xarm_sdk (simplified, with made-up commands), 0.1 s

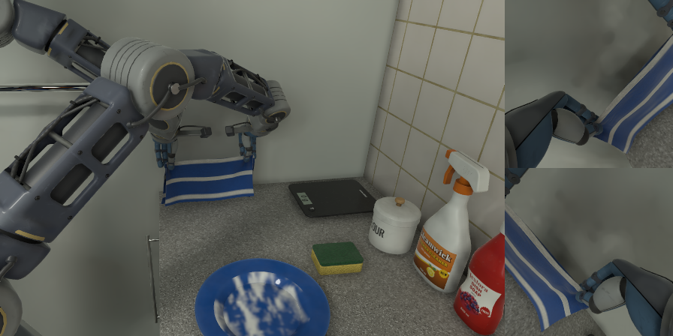R 857 -115 129, 5 5 -100, 65 76 7, 0, tips 13 30 103, 18 38 104, 4 36 105, -11 38 103. L 710 9 129, 5 6 -100, -65 -76 -7, 0, tips 13 -29 104, 18 -39 105, 4 -35 104, -11 -38 102. Camera 119 -580 537, 77 46 -45, 53 -85 4
right.set_servo_cartesian([857.0, -115.5, 128.5, 175.8, 0.0, 139.6])
right.set_gripper_position(0)
right.move_thumb(12.7, 30.3, 103.0)
right.move_index(17.9, 38.4, 104.2)
right.move_middle(3.5, 36.5, 104.5)
right.move_ring(-10.5, 38.1, 102.5)
left.set_servo_cartesian([709.9, 9.3, 129.0, -175.9, 0.1, -40.5])
left.set_gripper_position(0)
left.move_thumb(13.3, -29.3, 103.6)
left.move_index(18.1, -39.1, 104.5)
left.move_middle(3.5, -35.5, 103.7)
left.move_ring(-10.6, -38.1, 102.5)

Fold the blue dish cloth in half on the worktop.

right.set_servo_cartesian([857.1, -115.6, 128.5, 175.8, 0.0, 139.7])
right.move_thumb(17.9, 63.4, 83.9)
right.move_index(13.8, 17.3, 90.7)
right.move_middle(4.9, 26.5, 98.3)
right.move_ring(-10.5, 38.9, 101.7)
left.set_servo_cartesian([709.8, 9.5, 128.9, -175.9, 0.1, -40.5])
left.move_thumb(18.0, -65.4, 82.5)
left.move_index(14.5, -16.3, 90.8)
left.move_middle(5.1, -26.6, 98.0)
left.move_ring(-10.5, -38.7, 101.6)
